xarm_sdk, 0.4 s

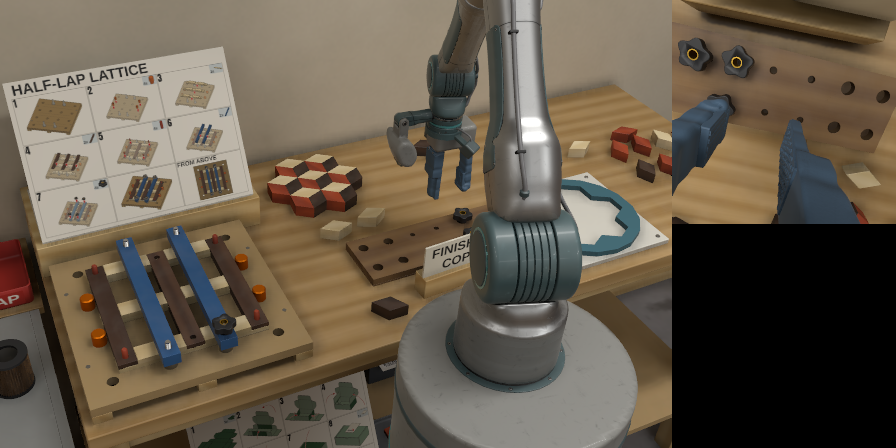R 494 -154 133, 0 1 -100, 5 100 1, 48. Base. Camera -655 604 1077, 72 -34 -60, -41 -91 2
arm.set_servo_cartesian([494.1, -154.3, 133.2, 179.4, -0.1, 177.1])
arm.set_gripper_position(450)
base.move(0.0, 0.0, 0.0)

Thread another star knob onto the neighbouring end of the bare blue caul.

arm.set_servo_cartesian([512.3, -216.6, 81.2, 179.9, 0.1, 191.0])
base.move(0.0, 0.2, 0.0)
